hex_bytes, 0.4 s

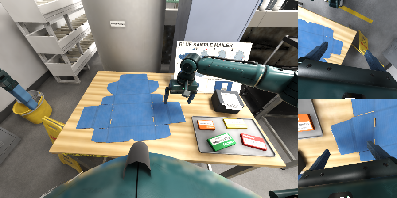R 143 437 393, -6 100 0, -100 -6 -7, 110. L -373 242 199, 2 100 1, -99 2 -10, 110. Base. Head -4 47. Camera 1335, 0 73 68, 100 0 0

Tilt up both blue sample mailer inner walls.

80080080080080080000078F9318D58E77B26B8000800800800800800
